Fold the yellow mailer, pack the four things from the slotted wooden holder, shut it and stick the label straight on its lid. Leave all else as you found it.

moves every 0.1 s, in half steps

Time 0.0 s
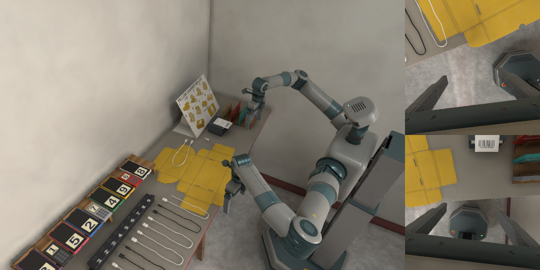C540 R581730545500600500564500577128e652677590 L543751418500600500565500576128e581685342

R504498500 L504498500
R502496500 L502494500
R502490500e498492498 L502488500e496494502
R502478502e498482498 L502478500e496484502
R504466502e498470500 L504468500e496470500
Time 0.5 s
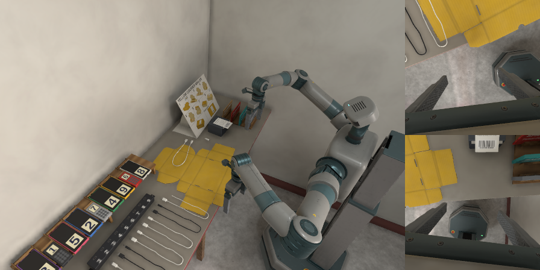C540 R581729545500600500564500577128e652675590 L543749418501600500565500576128e581684342

R504456502e498462500 L504458500e496460500
R504448500e496452498 L504446500e496452502
R502440500e498446496 L502438500e496448502
R502432500e497442494 L502430500e496446502
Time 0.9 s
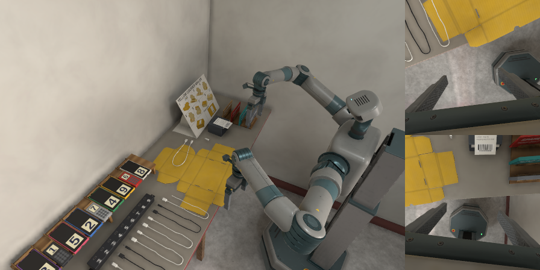C540 R581721545500600500564500577128e652667590 L543741418500600500565500576128e581676342

R504436500e498444496 L502436500e496448502
R504442500e498448498 L504442500e496450502
R504446500e498450498 L504446500e496450502
R502448502e496452498 L504448502e496452502
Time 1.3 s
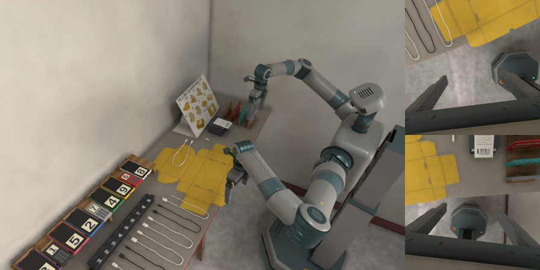C540 R581710545500600500564500577128e652658590 L543731418500600500565500576128e581666342

R504448502e496452498 L504446500e496452502
R504448500e496452498 L504448500e496452500
R504446500e498448498 L504446500e496450500
R504444500e498448498 L504444500e496450502
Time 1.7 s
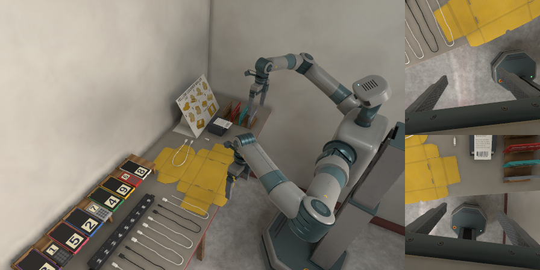C540 R581702545500600500564500577128e652649590 L543722418501600500565500576128e581657342

R504446500e498450498 L504444500e496450502
R504448500e496452498 L502446500e496452502
R502446502e496450498 L502446500e496452502
R502448502e496450498 L502448500e494452503
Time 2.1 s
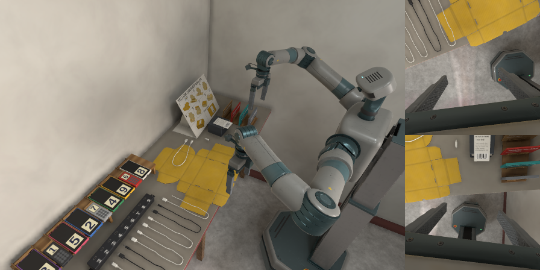C540 R581693545500600500564500577128e652640590 L543713418501600500565500576128e581649342

R502446500e496448498 L504446500e496450502
R504446500e496448498 L504446500e496450502
R504446500e498448498 L504444500e496450502
R504446500e498450498 L504446500e496452502
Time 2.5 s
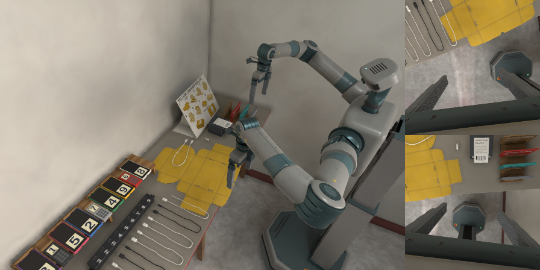C540 R581684545500600500564500577128e652630590 L543704418501600500565500576128e581639342

R504446502e498452498 L504446502e496452502
R504448502e496454498 L504448502e496454502
R504450500e496454498 L504450500e496454502
R504450500e496452498 L504450500e496454500
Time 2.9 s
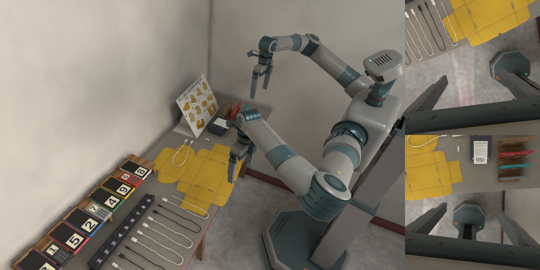C540 R581675545500600500564500577128e652622590 L543695418501600500565500576128e581631342

R504448500e496450498 L504448500e496452502
R504450500e496452498 L504448500e494452503
R504456502e496456500 L504454500e494454501
R504466502e496464500 L502466500e494464501
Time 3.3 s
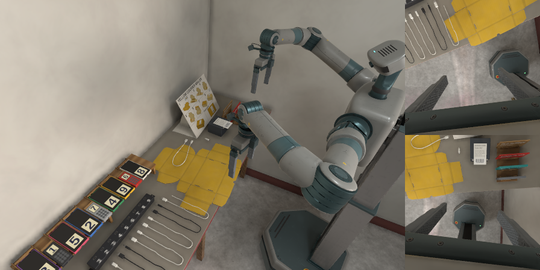C540 R581667545500600500564500577128e652613590 L543687418501600500565500576128e581622342

R502478502 L502478500e494478503
hold
hold
R504496500
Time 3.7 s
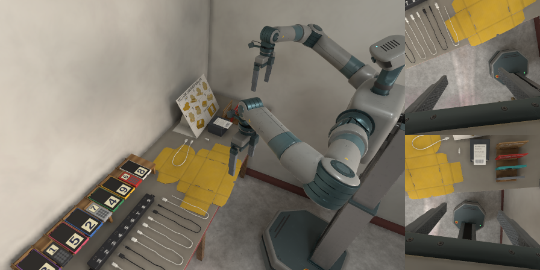C540 R581664545500600500564500577128e652611590 L543685418501600500565500576128e581619342

hold
hold
B501502502
B504509508
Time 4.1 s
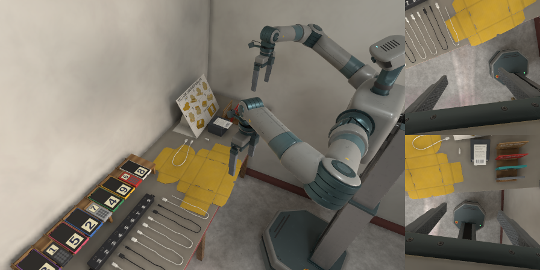C540 R581664545500600500564500577128e652610590 L543684417500600500564500577128e581619342

L502498500 B508521517
B512534527
B515545535
B518552541
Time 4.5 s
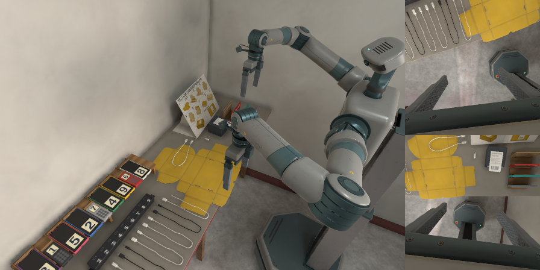C540 R560664527500600500557500582128e631611580 L533684397500600500558500582128e578619327

B519555544
B518555544
B517551541
B515544536
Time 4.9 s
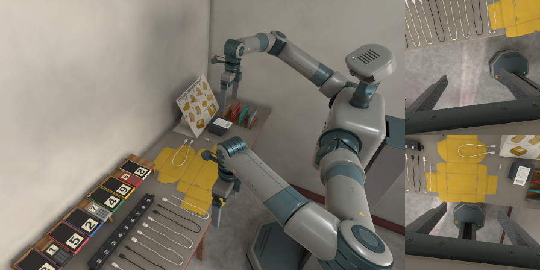C540 R532664495501600500547499588128e596610558 L522685363501600500547499588128e576619300

B512535529
B508524519
B504511509
hold
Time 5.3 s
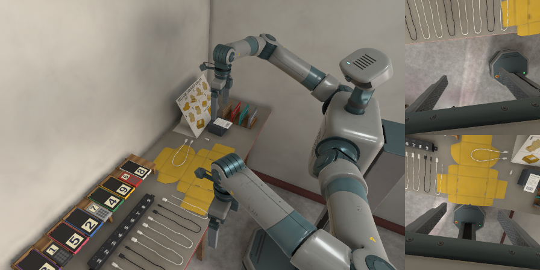C540 R523664483501600501542499591128e581610546 L519685350501600501543499590128e576619287

hold
hold
hold
hold
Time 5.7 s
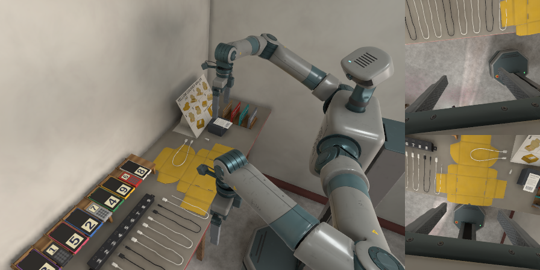C540 R524664484500600500542500591128e581610546 L520684352500600500543500590128e576619288

hold
hold
hold
hold
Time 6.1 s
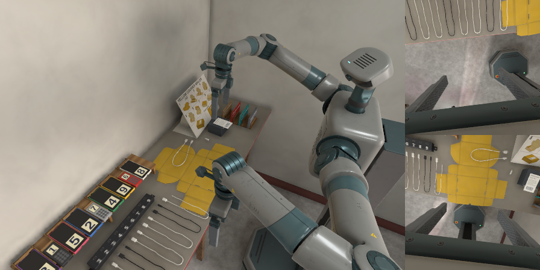C540 R524664484500600500542500591128e580610546 L519684351501600500543500590128e576619287

hold
hold
hold
E494501
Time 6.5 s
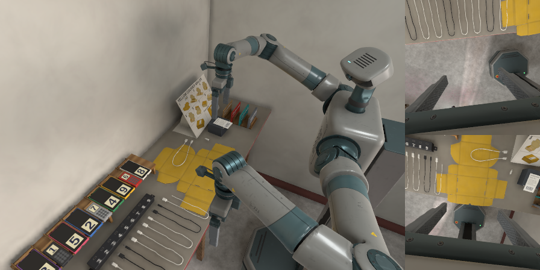C540 R524664484500600500542500591128e580610546 L519684351501600500543500590128e576619288

E472505
E440510
E406516
R504498502 E381521
